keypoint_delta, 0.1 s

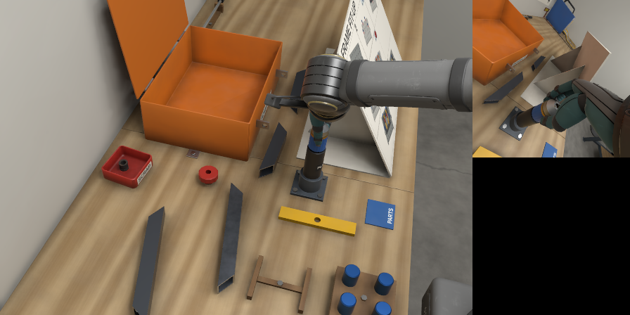R 161 606 657, 0 100 0, 37 0 93, 22, tips 8 22 104, 22 56 106, 5 58 105. Base. Camera 1608, 2 71 70, 100 -3 0

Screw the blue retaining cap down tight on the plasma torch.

R501499500505501514496501485t513530487i496482493m499486494 B500500500
